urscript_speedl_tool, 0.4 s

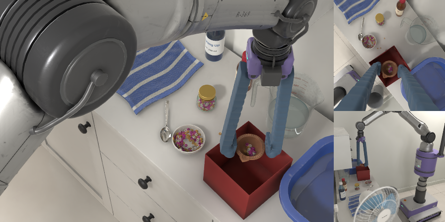R 168 1013 640, -1 100 -1, 100 1 -1, 66. Camera 1191, -1 81 59, 100 1 0

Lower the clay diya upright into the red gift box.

speedl(in_tool([0.002, 0.003, 0.097, -0.01, 0.01, 0.15]), a=5)
rq_move(180)
